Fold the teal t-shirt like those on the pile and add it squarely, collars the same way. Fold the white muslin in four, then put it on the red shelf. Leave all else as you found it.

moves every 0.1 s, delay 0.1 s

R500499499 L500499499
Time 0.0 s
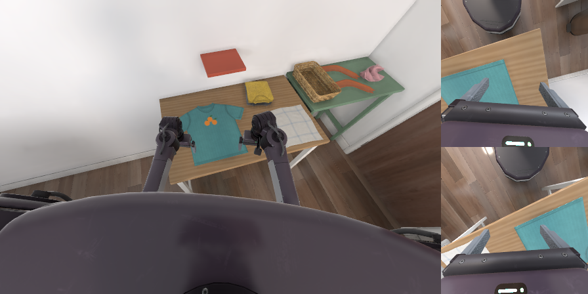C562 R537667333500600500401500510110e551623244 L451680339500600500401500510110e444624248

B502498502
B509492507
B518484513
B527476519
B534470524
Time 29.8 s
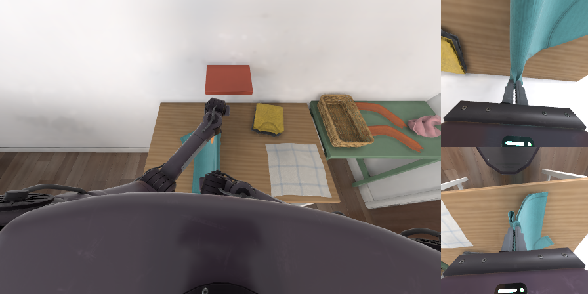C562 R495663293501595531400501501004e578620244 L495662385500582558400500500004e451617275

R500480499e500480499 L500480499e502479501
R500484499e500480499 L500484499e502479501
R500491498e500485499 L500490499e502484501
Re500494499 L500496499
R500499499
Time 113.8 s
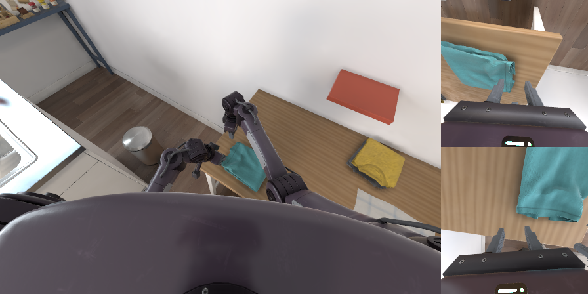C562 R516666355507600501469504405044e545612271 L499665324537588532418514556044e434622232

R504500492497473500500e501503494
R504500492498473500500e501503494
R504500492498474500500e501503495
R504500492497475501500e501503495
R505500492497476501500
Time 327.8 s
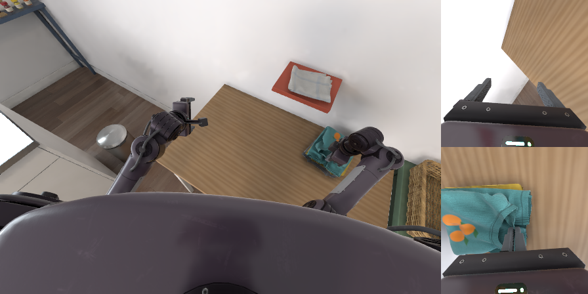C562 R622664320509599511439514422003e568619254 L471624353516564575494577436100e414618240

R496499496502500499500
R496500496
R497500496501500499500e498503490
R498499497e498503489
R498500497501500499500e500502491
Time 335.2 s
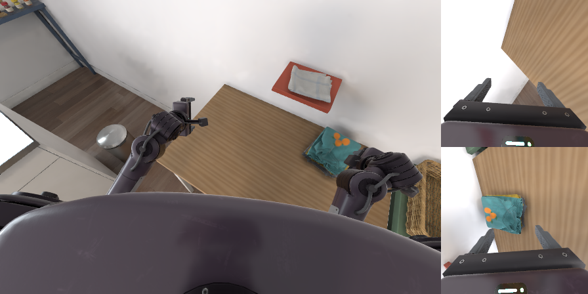C562 R614633300530587539447550431090e551622214 L471624353516564575494577436100e414618240

R497494489e500498495
R499498497e514500496
Re520500495
R501500499500500500507e521500496
R499496493501500499500e511499494
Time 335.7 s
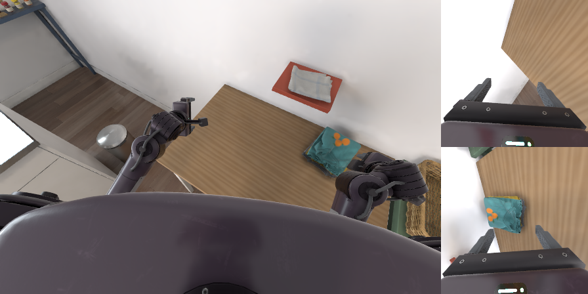C562 R613630296532585542448553433090e552621211 L471624353516564575494577436100e415618241

R497491485502500498510e488498494
R497490483503500497500e491497494
R497492486e517498493
R499496492501500499500e526498493
R501499497e515499496
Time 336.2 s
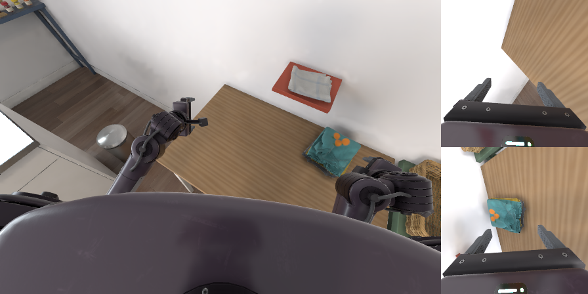C562 R612626290535582545450557435100e554620208 L471624353516564575494577436100e415618241

Re506500498
hold
hold
hold
hold
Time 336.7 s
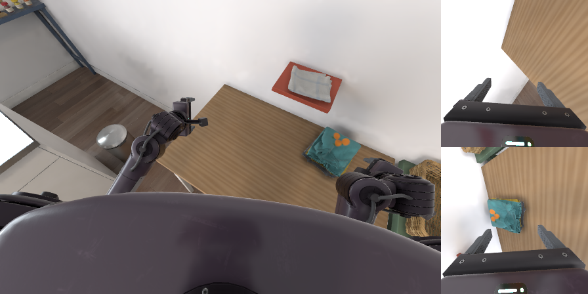C562 R612626290535582545450557435100e557620207 L471624353516564575494577436100e414618241

R500500499
hold
hold
hold
hold
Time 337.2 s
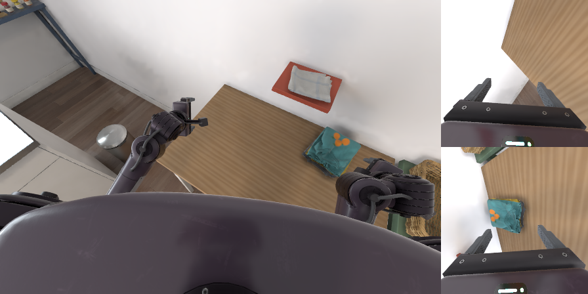C562 R612626290535582545450557435100e557620207 L471624353516564575494577436100e414618241

hold
hold
hold
hold
hold
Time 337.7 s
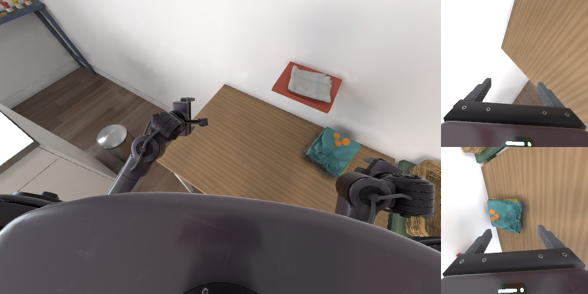C562 R612626290535582545450557435100e557620207 L471624353516564575494577436100e414618241

done
